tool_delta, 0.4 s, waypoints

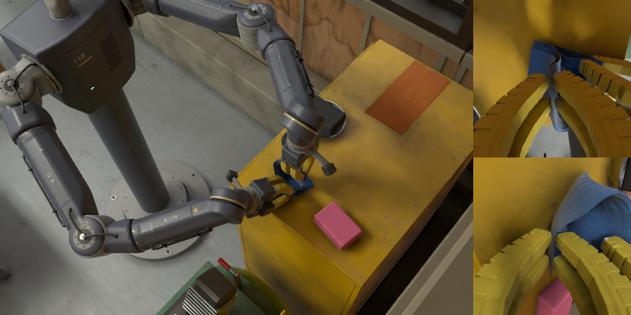R 48 1213 588, 61 64 46, 51 -77 39, 2. L 83 1167 620, 0 100 0, -65 0 -76, 2. Camera 1237, -6 87 50, 100 7 0

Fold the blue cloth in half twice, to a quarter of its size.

R500501499500500500515 L500500500500500500499
